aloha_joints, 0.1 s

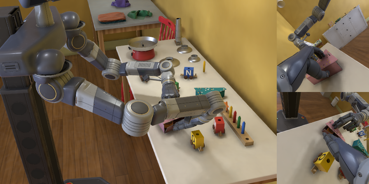R joints 20 75 -85 39 107 -88 -104, 563 -140 24, 5 -9 -99, -50 86 -11, 30, tips 56 104 75, 27 144 96, 5 153 102, -17 145 97, -40 123 85. L joints 36 43 -62 72 102 -73 -78, 480 13 51, -2 -50 -86, 3 86 -50, 54, tips 15 -12 125, 24 -81 125, 7 -81 125, -10 -41 66, -22 -39 60. Torso joints 503. Base. Camera 354 -1183 876, 0 86 -50, 100 -4 -6
[0.621, 0.743, -1.088, 1.263, 1.774, -1.282, -1.357, 0.56, 0.015, -0.012, 0.125, 0.024, -0.081, 0.125, 0.007, -0.081, 0.125, -0.010, -0.041, 0.066, -0.022, -0.039, 0.060, 0.350, 1.310, -1.486, 0.683, 1.869, -1.536, -1.808, 0.31, 0.056, 0.104, 0.075, 0.027, 0.144, 0.096, 0.005, 0.153, 0.102, -0.017, 0.145, 0.097, -0.040, 0.123, 0.085, 0.503, 0.000, 0.000, 0.000]

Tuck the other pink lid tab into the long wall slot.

[0.621, 0.743, -1.088, 1.263, 1.774, -1.282, -1.357, 0.56, 0.015, -0.012, 0.125, 0.024, -0.080, 0.126, 0.007, -0.081, 0.125, -0.010, -0.041, 0.066, -0.021, -0.039, 0.060, 0.355, 1.319, -1.506, 0.704, 1.888, -1.527, -1.793, 0.31, 0.056, 0.103, 0.075, 0.027, 0.143, 0.096, 0.005, 0.154, 0.101, -0.017, 0.145, 0.097, -0.040, 0.123, 0.085, 0.503, 0.000, 0.000, 0.000]
